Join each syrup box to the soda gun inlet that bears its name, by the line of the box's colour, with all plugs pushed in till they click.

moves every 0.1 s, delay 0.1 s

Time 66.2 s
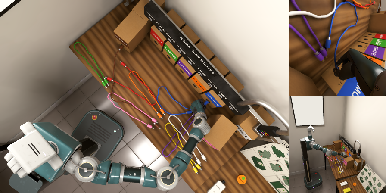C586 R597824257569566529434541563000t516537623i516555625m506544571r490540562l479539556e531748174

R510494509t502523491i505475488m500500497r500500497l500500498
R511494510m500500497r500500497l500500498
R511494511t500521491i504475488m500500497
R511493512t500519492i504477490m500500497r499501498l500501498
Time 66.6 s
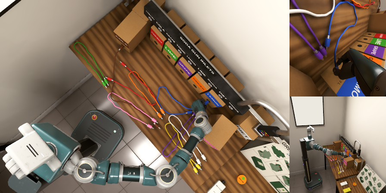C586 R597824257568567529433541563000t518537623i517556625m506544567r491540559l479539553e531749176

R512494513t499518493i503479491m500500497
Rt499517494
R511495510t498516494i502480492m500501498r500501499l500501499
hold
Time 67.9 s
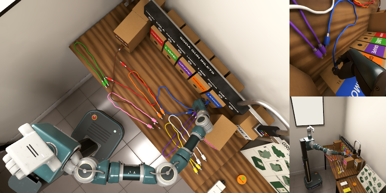C586 R599824258568568528433541562000t521537624i519557626m506545563r490543556l478542551e531749179

R494499498t495495500i499503499m500499506r500498507l501498505e500497489
R494499498t495489501i498511500m500499510l500499505e500498492
R494497499501500500500t495490500i498513500m500500509l500499504
R491490501t496491500i498510500r500500502
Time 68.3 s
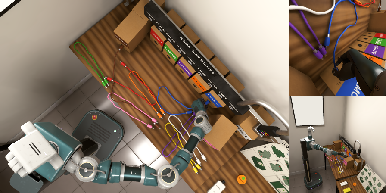C586 R598824258569566530434541563009t517529624i517563626m507544571r490541562l478540556e531748176

R487483501i499503500r500500502l500500502
R479479501t500499500i499500500
R473480501t500501500r500500502l501500502
R475484501t501502500
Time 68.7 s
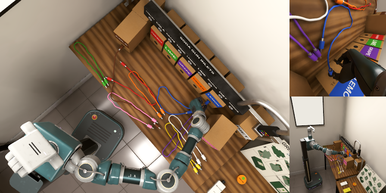C586 R591817259569566530434540564017t515524624i515568625m507544574r490541564l478540558e530744169

R482490501r500499501
R490495500r500499501l500499501
hold
hold
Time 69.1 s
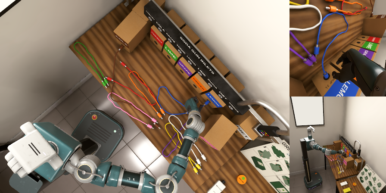C586 R586815259569566530434540564016t515525624i515568625m507544574r490540566l478539560e529743167

R498499500
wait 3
R490496493501504500500
R482494486502509501500
R475491481503515503500
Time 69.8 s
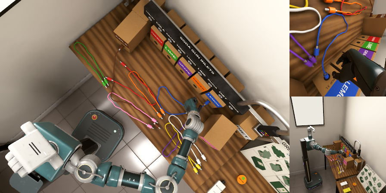C586 R584814257570566528436539566016t515525624i515568625m507544574r490540566l478539560e529742165

R472491481504518504500
R473493486505520503500
R477496492505520503500
R482497500506520503500
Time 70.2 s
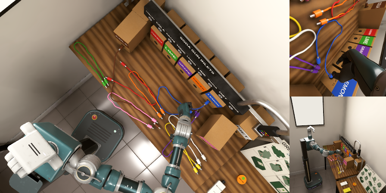C586 R573811250572568513456532584016t515525624i515568625m507544574r490540566l478539560e525742153

R486498504506520502500
R487499506506520501500
R487499507506520501500e504499509
R488499507507520501500e505499511
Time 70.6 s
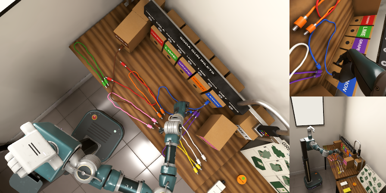C586 R568811252572569499479523595016t515525624i515568625m507544574r490540566l478539560e526742155

R488499507507520500500e505499514
R488499507506520500500
R488499507506520500500
R488500507506520499500
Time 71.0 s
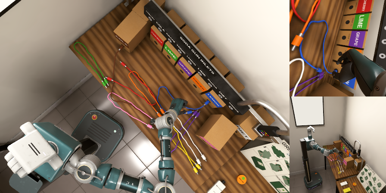C586 R565811254570570487503516599016t515525624i515568625m507544574r490540566l478539560e527742159

R488499507506520498500
R488499507506520498500
R488499506506520498500
R488499506506520497500
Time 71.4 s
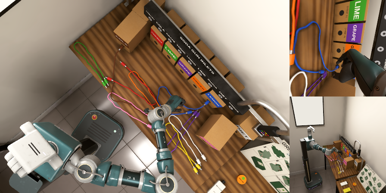C586 R560811257565570473534505594016t515525624i515568625m507544574r490540566l478539560e530744170

R488499506505520497500e504503532
R489499507505519496500e503503533
R489499506504518496500e502503532
R491500505503514497500
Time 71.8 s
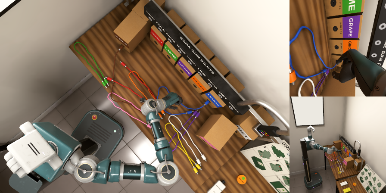C586 R556811259561570462555498584016t515525624i515568625m507544574r490540566l478539560e532745180

R493499503502510498500
R496499501501505499500
hold
hold
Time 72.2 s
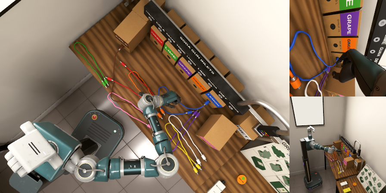C586 R554811260557570457565494576016t515525624i515568625m507544574r490540566l478539560e532746187

hold
B499500500
B491503500
B478508500
B462514501
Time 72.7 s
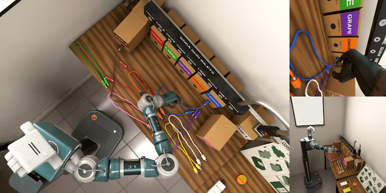C586 R553811259557570457564495576016t515525624i515568625m507544574r490540566l478539560e531746187

B450518501
B444519501
B447518501
B456515501
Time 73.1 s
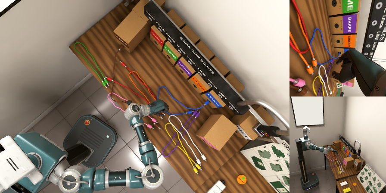C586 R535810246558570457564494576016t515525624i515568625m507544574r490540566l478539560e516746176

B471510501
B488504500
hold
hold
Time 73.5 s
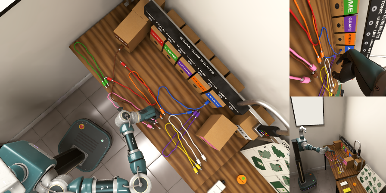C586 R526810239558570457564494577016t515525624i515568625m507544574r490540566l478539560e505746168

hold
hold
hold
hold
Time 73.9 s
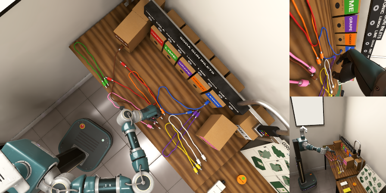C586 R527811240557570457564494577016t515525624i515568625m507544574r490540566l478539560e505746168

hold
hold
hold
hold
R501502505501504499500
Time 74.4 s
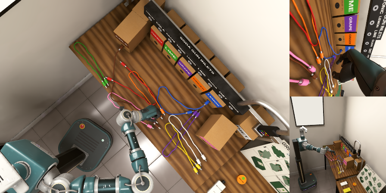C586 R527811240557570457564494577016t515525624i515568625m507544574r490540566l478539560e505746168

R504505512502509498500
R508509521503513497500
R510513525503516496500
R511520525503518495500
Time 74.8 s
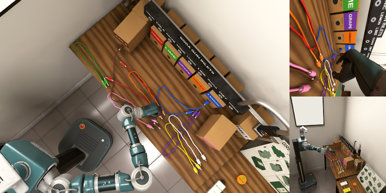C586 R530813246553570452573490567016t515525624i515568625m507544574r490540566l478539560e504750180

R510526522503516495500
R506526514502510497500e489517531
R502522506501504498500
R499513500501501499500
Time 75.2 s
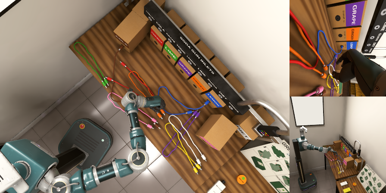C586 R533824253547568444584485552016t515525624i515568625m507544574r490540566l478539560e500756193

hold
R499499500
R499499501
hold
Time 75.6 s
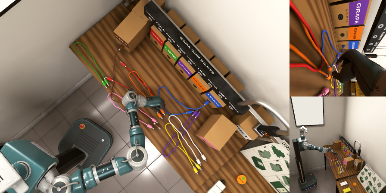C586 R533826253547569444584484551016t515525624i515568625m507544574r490540566l478539560e499757193

hold
hold
R500505506502499501500
R501511511503497502500
R501516510503497502500
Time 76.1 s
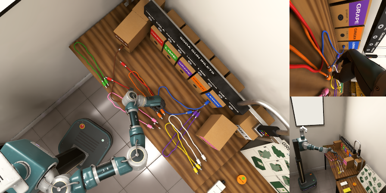C586 R534827254547569445584484552016t515525624i515568625m507544574r490540566l478539560e499758194

R500517504
R500513495
R501507489
R503502486
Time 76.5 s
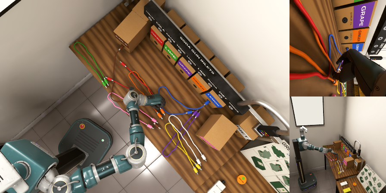C586 R534833256547571448583484553016t515525624i515568625m507544574r490540566l478539560e498761195

R504501486
R505502488
R505502490
R503502493t502498501
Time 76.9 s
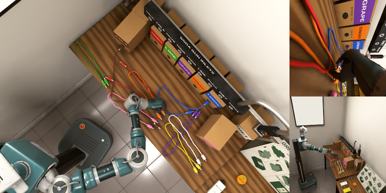C586 R536834251547572448583484553015t514527624i515568625m507544574r490540566l478539560e500761190

hold
Rt503497501
hold
hold
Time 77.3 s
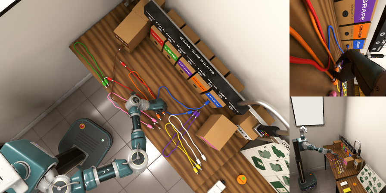C586 R537834250547572448583484554014t513527624i515568625m507544574r490540566l478539560e500761189

Rt504496501
hold
Rt505495502
hold
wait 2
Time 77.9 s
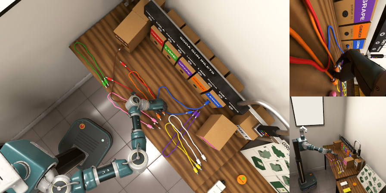C586 R537834250547572448583484554014t514527625i515568625m507544574r490540566l478539560e500761189

Rt505498501
Rt502505500i500495500
Rt502506500
Rt501507500i500495500
